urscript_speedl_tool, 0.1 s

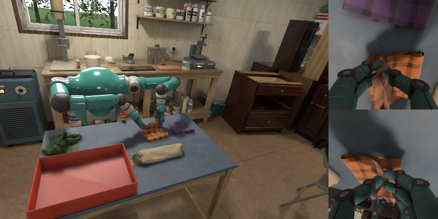R -61 642 969, 61 79 7, -42 25 87, 0, tips 0 -9 143, 12 8 145, -12 6 144. L 41 647 1031, 5 97 -24, 43 -24 -87, 0, tips 0 5 143, 12 -7 145, -12 -7 145. Base. Camera 689, 5 46 89, 99 -11 0

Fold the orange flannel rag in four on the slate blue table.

speedl(in_tool([-0.002, 0.005, 0.001, 0.00, 0.00, 0.00]), a=5) # right
rq_move(255) # right
set_thumb([0.000, 0.000, 0.000]) # right
set_index([0.000, 0.000, 0.000]) # right
set_middle([0.000, 0.000, 0.000]) # right
speedl(in_tool([-0.004, -0.001, 0.001, 0.00, 0.00, 0.00]), a=5) # left
rq_move(255) # left
set_thumb([0.000, 0.000, 0.000]) # left
set_index([0.000, 0.000, 0.000]) # left
set_middle([0.000, 0.000, 0.000]) # left
set_base([0.000, 0.000, 0.00])
